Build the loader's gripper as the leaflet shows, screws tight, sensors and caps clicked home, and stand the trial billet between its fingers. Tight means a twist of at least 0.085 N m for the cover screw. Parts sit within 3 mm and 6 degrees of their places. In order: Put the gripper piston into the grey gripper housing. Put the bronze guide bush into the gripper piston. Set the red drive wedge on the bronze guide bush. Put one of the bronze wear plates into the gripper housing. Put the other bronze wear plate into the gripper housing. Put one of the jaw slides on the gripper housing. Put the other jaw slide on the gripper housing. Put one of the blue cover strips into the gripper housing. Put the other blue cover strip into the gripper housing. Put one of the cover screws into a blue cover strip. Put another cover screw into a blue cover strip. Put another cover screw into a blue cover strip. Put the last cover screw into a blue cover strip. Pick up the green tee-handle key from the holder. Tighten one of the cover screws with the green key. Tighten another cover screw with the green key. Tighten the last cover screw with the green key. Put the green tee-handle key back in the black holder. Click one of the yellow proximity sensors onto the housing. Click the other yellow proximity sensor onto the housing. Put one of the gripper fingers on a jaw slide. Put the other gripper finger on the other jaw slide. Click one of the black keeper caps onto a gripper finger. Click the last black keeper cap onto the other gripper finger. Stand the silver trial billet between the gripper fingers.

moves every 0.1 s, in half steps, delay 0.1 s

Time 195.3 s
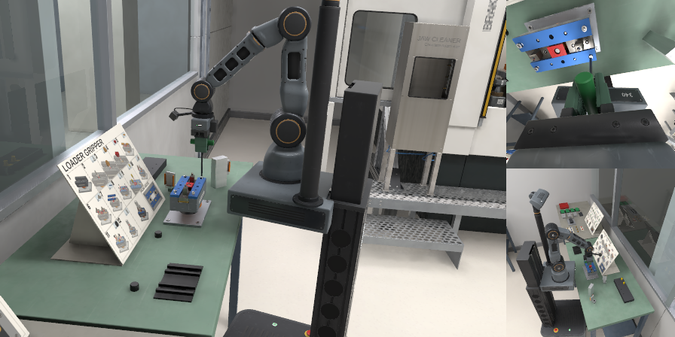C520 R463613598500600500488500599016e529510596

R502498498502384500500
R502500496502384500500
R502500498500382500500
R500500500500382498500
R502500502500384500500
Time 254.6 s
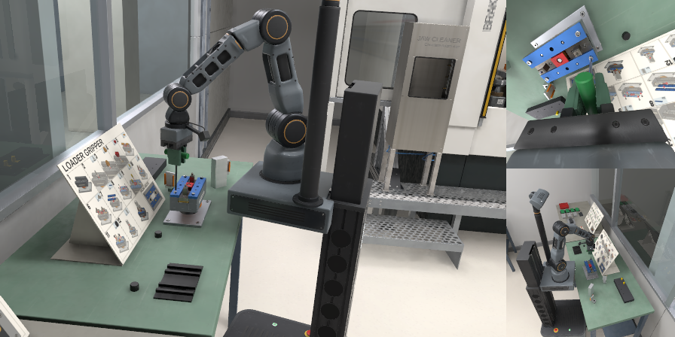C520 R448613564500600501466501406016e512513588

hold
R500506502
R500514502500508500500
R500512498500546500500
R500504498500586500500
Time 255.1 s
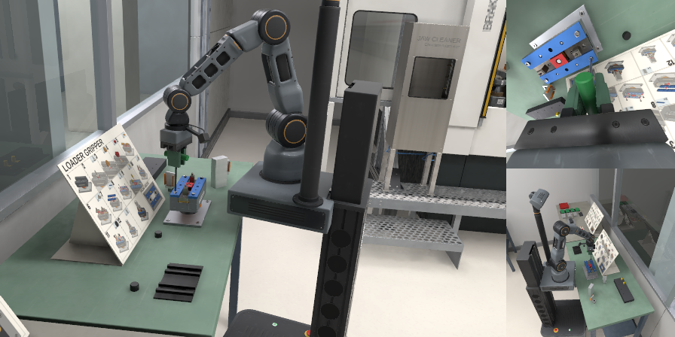C520 R448615565499600501453501412016e511513588

R498500496500606500500
R496500500498610498500
R498500500498610500500
R496500498500610500500
R496500500500610500500
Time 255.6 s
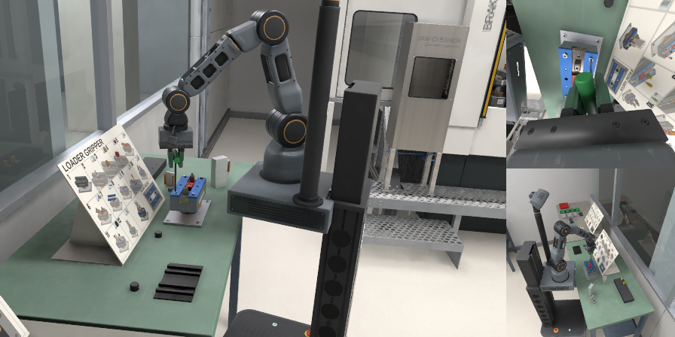C520 R447615564500600501400500494016e510513587

R496500500500610500500
R496500502500610500500
R496500502500610500500
R496500504500610500500
R498500504500610500500
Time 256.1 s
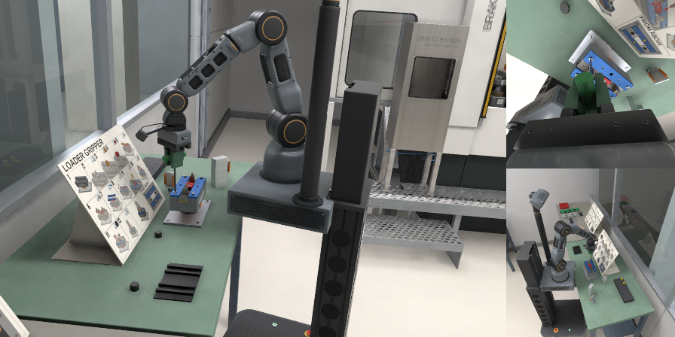C520 R446615565500600500444500583016e509513587

R500500504500612502500
R500500504502610502500
R501500506500610500500
R501500506500610500500
R503500506500610500500
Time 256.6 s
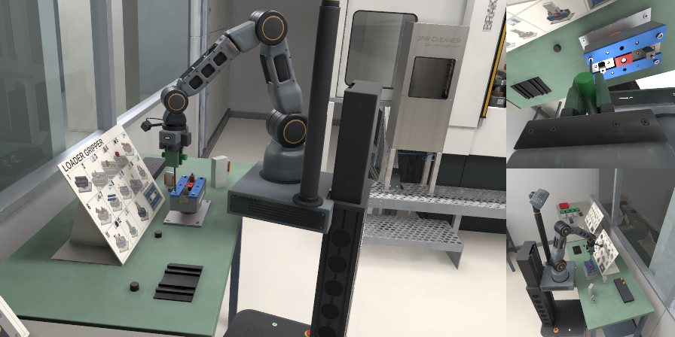C520 R446616566500600500544500590016e510513588

R502500504502610500500
R502500504502612500500
R504500502502610500500
R504500504500610500500
R504500504500610500500
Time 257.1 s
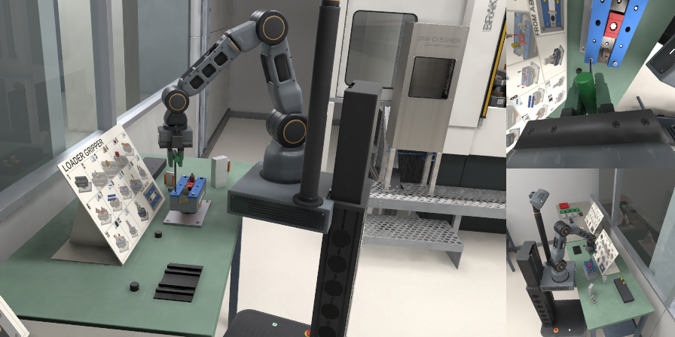C520 R447616566500600500600500508016e510513588

R504500500502610500500
R504500500502606500500
R504500500502576500500
R502500502500544500500
R502500502500520500500
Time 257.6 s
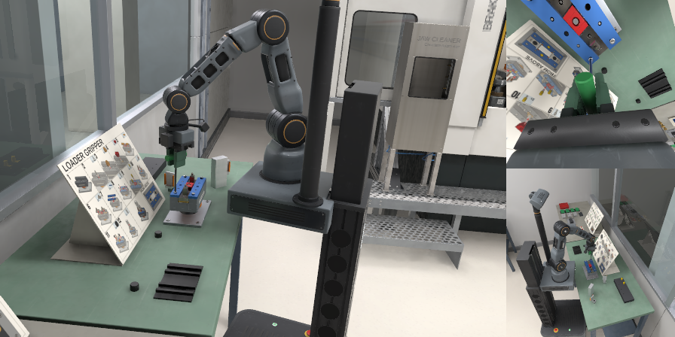C520 R447616566500600501577500436016e511513588

hold
hold
R502500502500486500500
R502498502500472500500
R500486502500478498500
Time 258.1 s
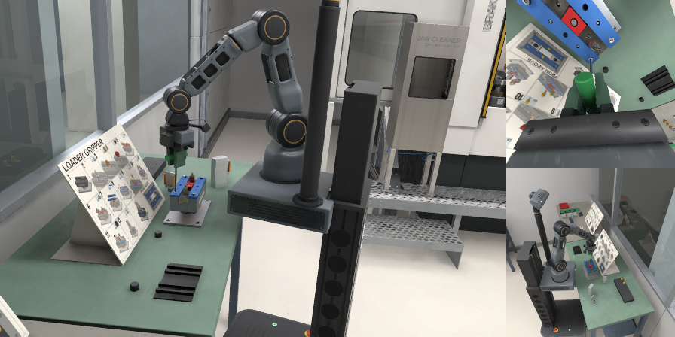C520 R448616566499600500581501442016e511513588

R498470504502490498500
R493460517502490500500
R485460537500478500500
R472472571498450500500
R462486596500424500500
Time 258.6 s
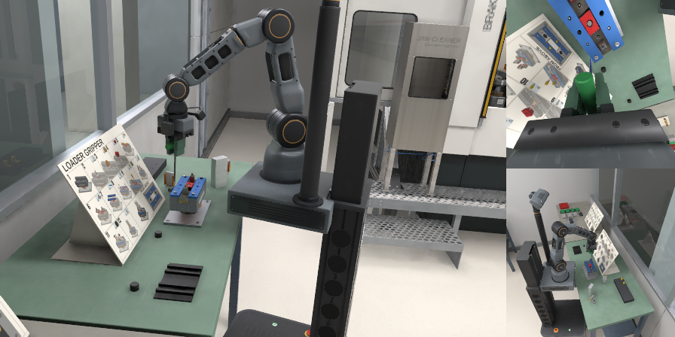C520 R444607575500600500593500462016e515512592

R457498608500408500500
R456508612500402500500
R458514612500402502500
R458516612500400502500
R456516612500400502500
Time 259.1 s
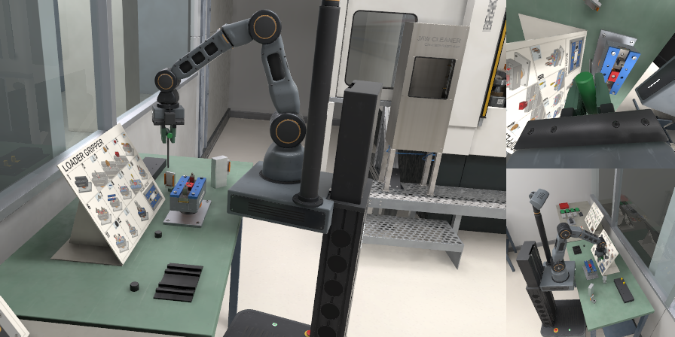C520 R433609605500600498587501549016e506514598

R456518612500400502500
R455518610502402502500
R455518610502402502500
R456518612500400502500
R456518612500400502500
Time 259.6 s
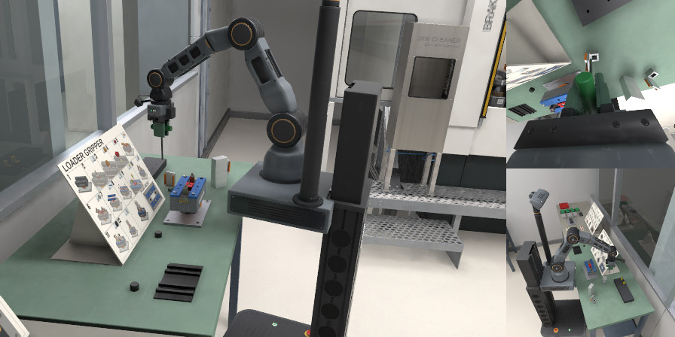C520 R422613635501600498513502599016e491522610

R458516612500400504500
R456516612500400504500
R454518612500400502500
R454520612500400502500
R455524610500402504500
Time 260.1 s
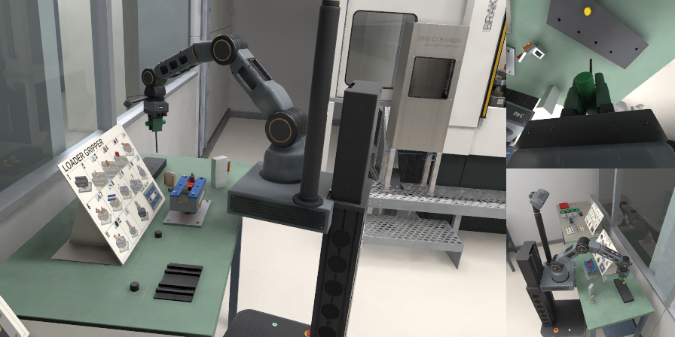C520 R411618666501600497427503569016e479538626

R457530606500404504500
R464542591500418504500
R470552571500438502500
R482546542500464502500
R491536515502486502500
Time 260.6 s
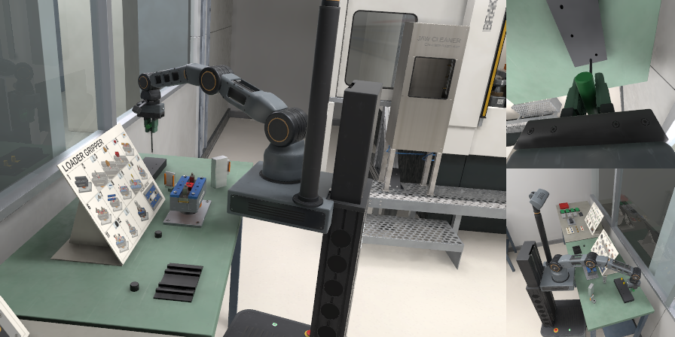C520 R403628688501600496401502510016e470565639

R496520502
R498510500
hold
hold
hold
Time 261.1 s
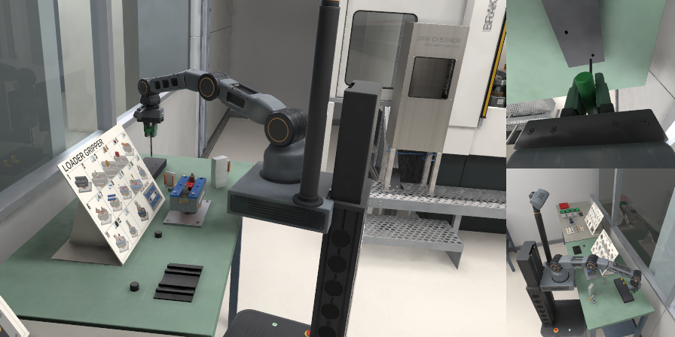C520 R402631688501600498400501509016e470567640

R498500500498498500500
R496502498
R494504495500498500500
R493502493
R494504495
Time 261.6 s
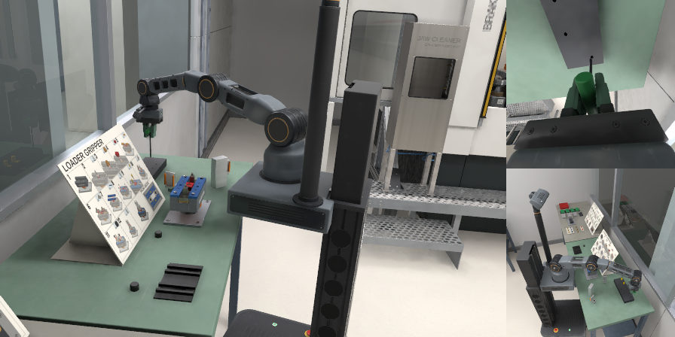C520 R401632687501600497400501508016e469569639

R498508498
R500510500
R500510500
R500510500
R500510500
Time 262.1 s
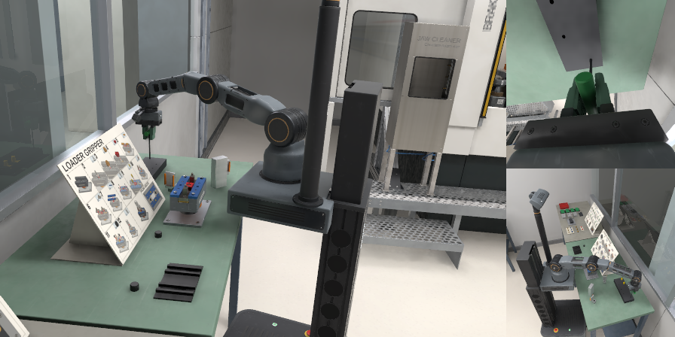C520 R401634687501600497400501508016e468570639

R500510500
R500510500
R500510500
R500510500
R500510500
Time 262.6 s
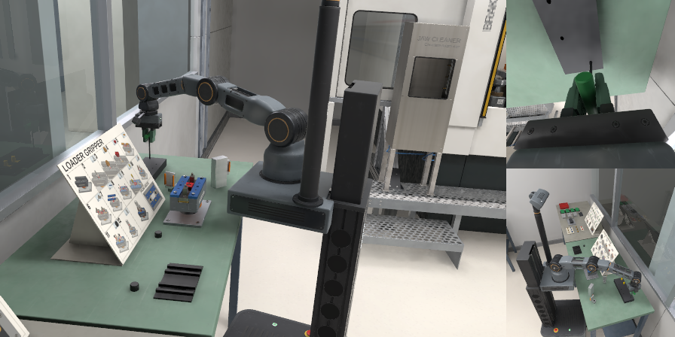C520 R401637687501600497400501508016e468571640

R500510500
R500510500
R500510500
R500508500
R500508500
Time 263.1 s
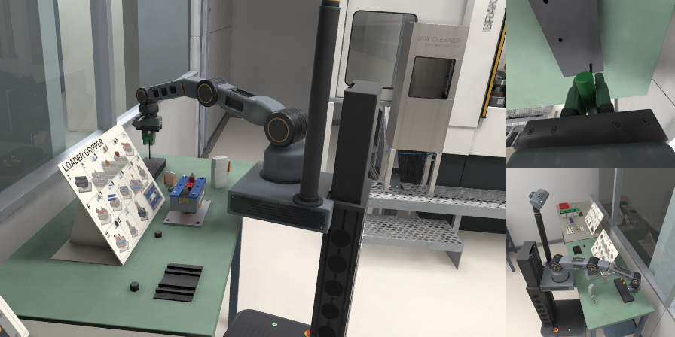C520 R401640687501600497400501508016e468573640

R500508500500500500515
hold
hold
hold
hold
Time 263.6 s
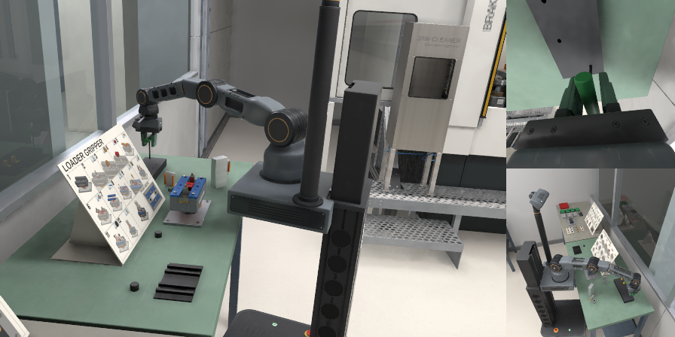C520 R401641687501600497400501508031e468573640

hold
hold
hold
R500482500
R500464500
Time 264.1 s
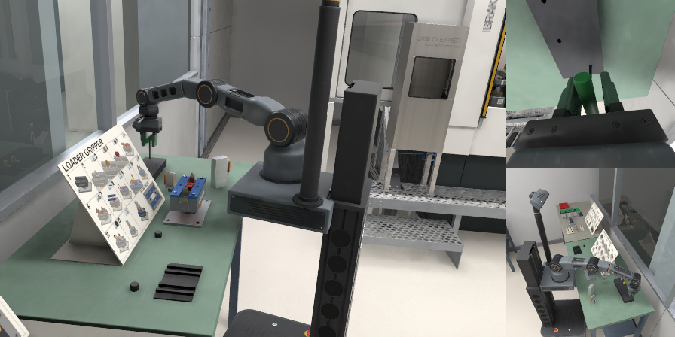C520 R401640687501600497400501508031e468573640

R500446498
R499440494
R498446474
R497462448
R495490418502498500500
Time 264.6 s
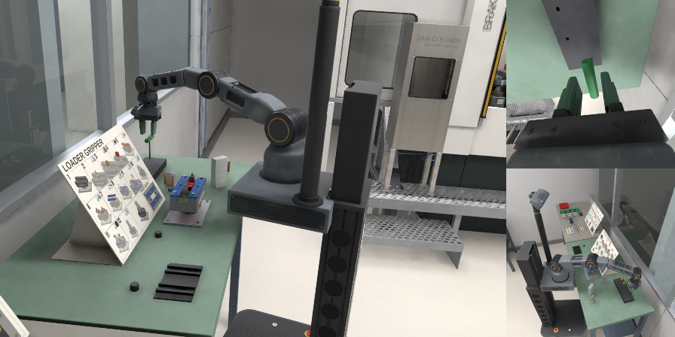C520 R400626681500600497400501508031e469561636

R493518396
R490532386502500500500
R490534386
R492532386
R492534390502500500500
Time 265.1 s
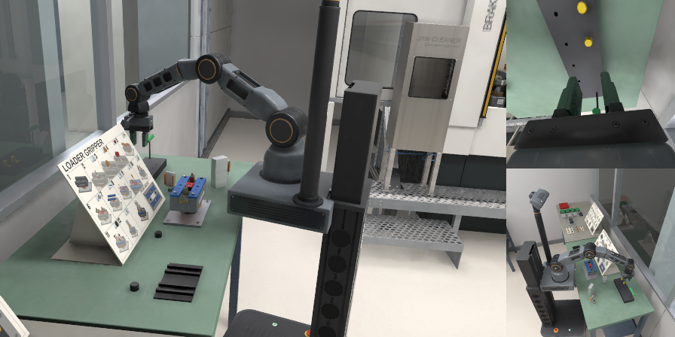C520 R398634651500600499400500507031e469548621

R492542410
R494546434
R497542466
R499532488500500502500
R500520498
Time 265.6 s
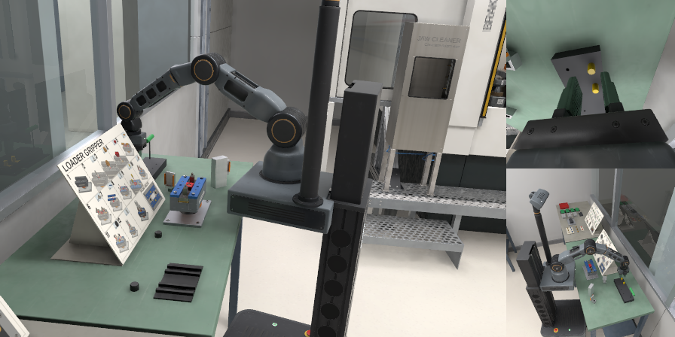C520 R396644636500600500400500507031e465550615

R500508502
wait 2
R500500500
hold
R500502500500500500497
R500510500
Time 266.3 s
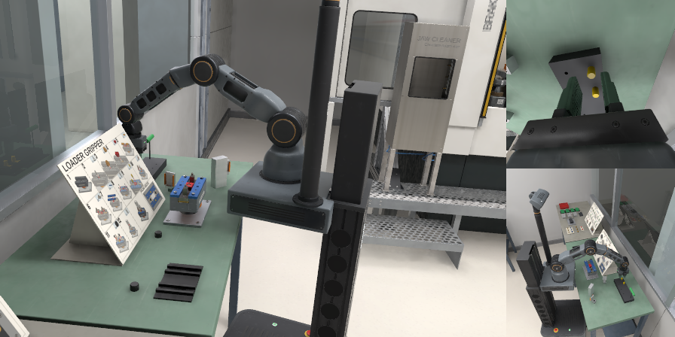C520 R396646637500600500400500507031e465550615

R498520500
R498528500500502498500
R498530500
R500524500
R500518500
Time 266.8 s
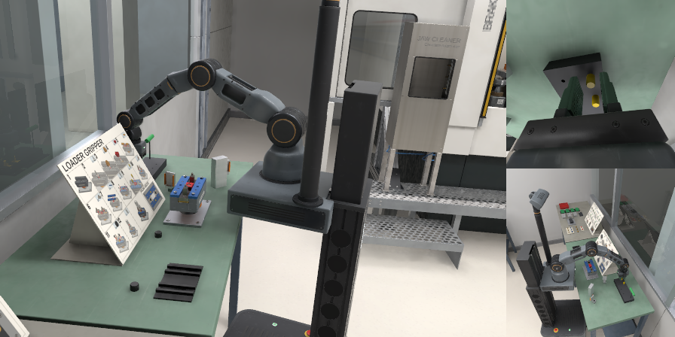C520 R396652637501600500400501508028e463555615

hold
hold
R500500500500500500471
hold
hold
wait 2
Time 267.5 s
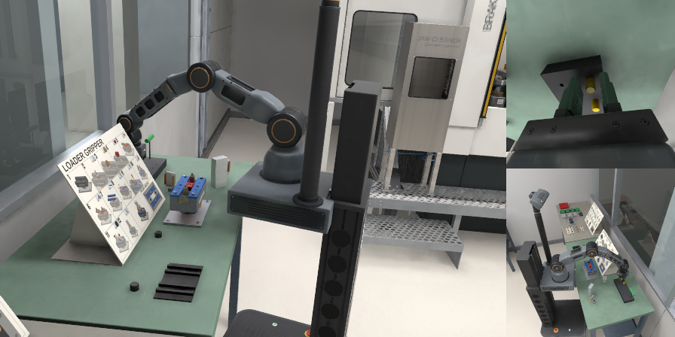C520 R396653637501600500400501508024e463555616

hold
hold
hold
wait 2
R500484500
R500466500
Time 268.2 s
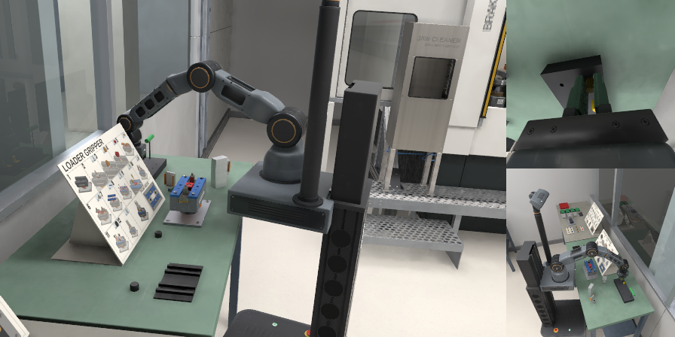C520 R396653637501600500400501508012e463555615

R502450500
R502438500
R508414495
R515396485
R537400463
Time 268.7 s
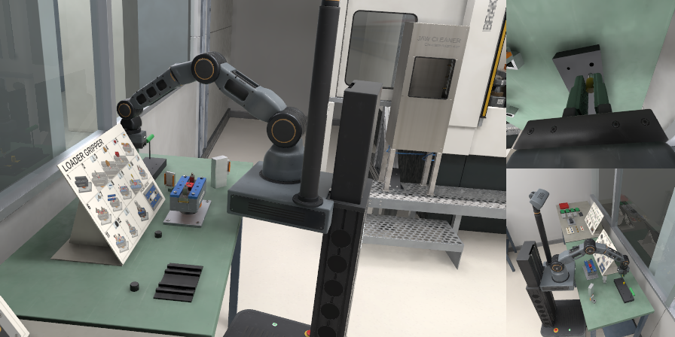C520 R397635636500600500400500508012e470543613

R557416441
R576438425
R585460416
R589480412
R590492410
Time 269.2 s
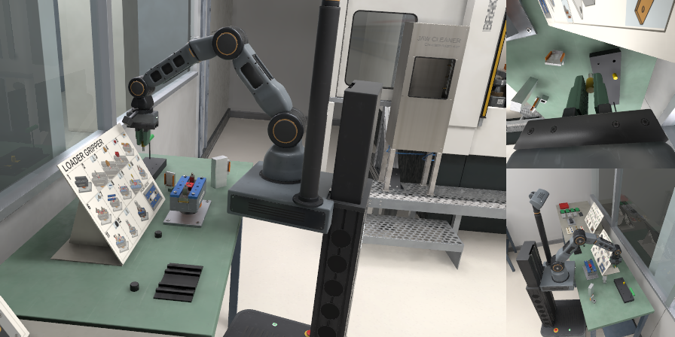C520 R415617617500600501400500508012e489523602

R590500408
R590502408
R590510410
R587520412
R574540427
